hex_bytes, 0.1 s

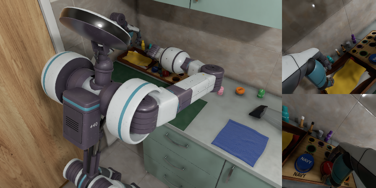R 135 964 1322, 0 100 0, 81 0 58, 52, tips 22 20 153, 30 93 154, 6 93 154. L -89 838 1553, 0 100 1, -77 0 -64, 31, tips 21 -32 153, 30 -84 155, 6 -84 154. Base. Camera 1004, -3 66 75, 100 5 0

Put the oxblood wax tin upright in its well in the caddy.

80080080080080080073E7FA7F48008008187FF800800800800800800800800800BD8800800800800800800800800800800800800
